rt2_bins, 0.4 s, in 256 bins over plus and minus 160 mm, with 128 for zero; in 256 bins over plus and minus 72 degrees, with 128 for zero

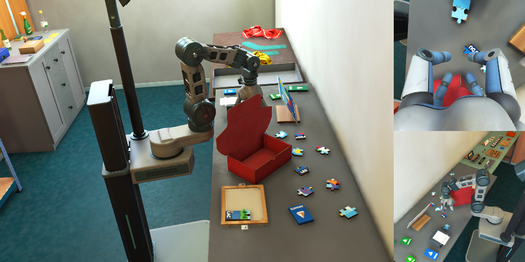R 467 85 119, -1 0 -100, 86 -51 -1, 56, tips 0 -38 158, 37 0 158, 0 38 157, -37 0 158. Base. Camera 91 -1467 1022, 6 85 -52, 98 -14 -11

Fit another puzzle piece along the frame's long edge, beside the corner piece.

0 154 136 80 128 128 135 166 128 128 128 128 128 128 128 128 128 128 128 128 128 128 128
